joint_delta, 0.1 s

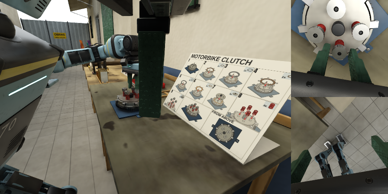R joints 159 65 -91 111 -62 114 -107, 398 -338 253, 0 0 -100, -35 -94 0, 110. L joints 126 55 -81 111 97 -102 -82, 477 273 97, -1 0 -100, -65 76 1, 34. Torso joints 339. Base. Camera 389 -398 307, 21 91 -36, 98 -22 1

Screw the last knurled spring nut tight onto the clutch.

L500500500500500500500476
